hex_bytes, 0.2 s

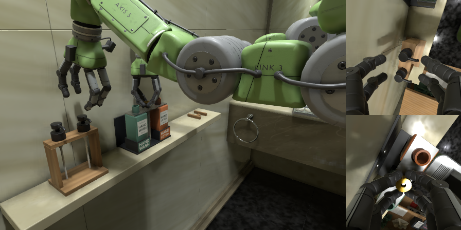R -90 229 753, 0 100 0, 100 0 -8, 3, tips 18 -8 147, 18 11 147, -18 9 147, -18 -9 147. L -227 154 555, -26 95 18, 83 31 -45, 59, tips 18 37 146, 18 -38 147, -18 -37 147, -18 37 146. Base. Camera 386, 0 35 94, 100 1 0

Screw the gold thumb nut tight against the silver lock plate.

8057FD8037FE802B91FFF80185F7C680073B7A680077E7AC8008787AC80080080080080080088A800800800800800800800800800800800800800800800
